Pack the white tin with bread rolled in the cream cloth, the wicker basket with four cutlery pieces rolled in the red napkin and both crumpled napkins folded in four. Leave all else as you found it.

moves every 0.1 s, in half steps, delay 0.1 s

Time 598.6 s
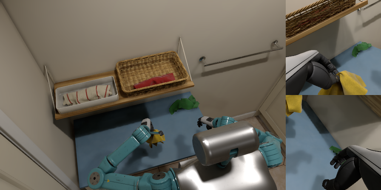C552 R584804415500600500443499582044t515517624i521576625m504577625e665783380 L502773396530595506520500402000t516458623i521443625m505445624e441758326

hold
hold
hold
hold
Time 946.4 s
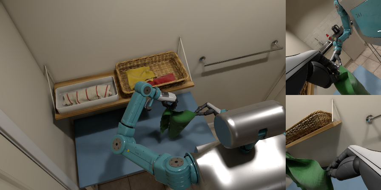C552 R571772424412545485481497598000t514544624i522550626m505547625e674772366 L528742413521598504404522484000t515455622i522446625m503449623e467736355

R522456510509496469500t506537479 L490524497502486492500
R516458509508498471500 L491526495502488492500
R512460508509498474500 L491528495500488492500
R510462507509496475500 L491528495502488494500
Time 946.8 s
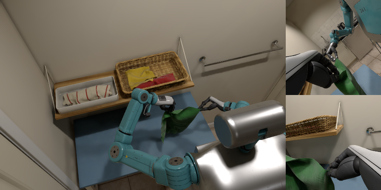C552 R575764426424564487479494598000t515544624i522550626m505547625e674768376 L526747412526596507407527475000t515455622i522446625m503449623e465740348

R510464507509496475500 L492526498502488494500
R509466505508496477500 L494524498502490494500
R505468504508498479500 L494524498502492492500
R503470503507498481500 L493522496502492492500
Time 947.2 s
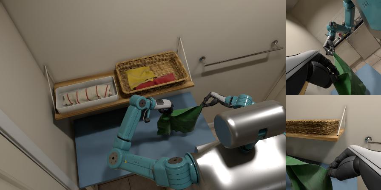C552 R578757428436576490476492597000t515544624i522550626m505547625e672763387 L525753412530595511410532469000t515455622i522446625m503449623e464743342

R501472502507496483500 L495522496502492494500
R500482500505496489500 L496514499
hold
R502500501501500498500
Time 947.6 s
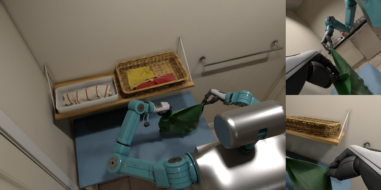C552 R578753428442581492473491596000t515544624i522550626m505547625e670760392 L524756412532594512413534466000t515455622i522446625m503449623e464745339

hold
R499500502
hold
hold
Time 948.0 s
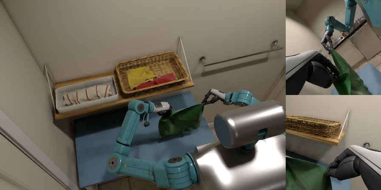C552 R578753428443582492473491596000t515544624i522550626m505547625e670759393 L524756412532594512412534466000t515455622i522446625m503449623e464745339

hold
hold
hold
hold
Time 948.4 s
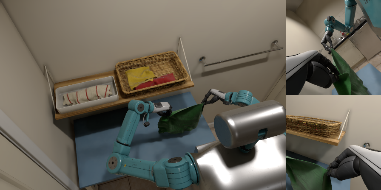C552 R578753428443582492473491596000t515544624i522550626m505547625e670759393 L524756412532594512412534466000t515455622i522446625m503449623e464745339

hold
hold
hold
hold
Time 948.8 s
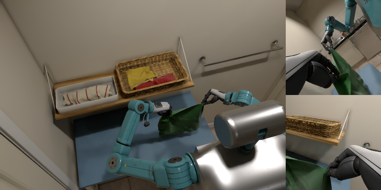C552 R578753428443582492473491596000t515544624i522550626m505547625e670759393 L524756412532594512412534466000t515455622i522446625m503449623e464745339

hold
hold
hold
hold
